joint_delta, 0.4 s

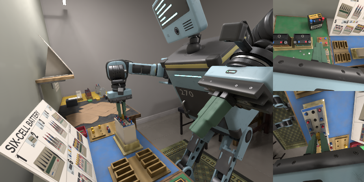R joints 129 30 -97 102 -80 87 -19, 488 -114 160, 0 0 -100, 100 1 0, 13. L joints 142 82 -95 128 80 -66 36, 495 342 285, 69 -17 -70, -24 -97 0, 0. Torso joints 406. Base. Camera 674 485 408, -41 -88 -22, -89 44 -10

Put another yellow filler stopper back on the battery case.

R500502501503500500501487 L501501500500500500500501 B500500500
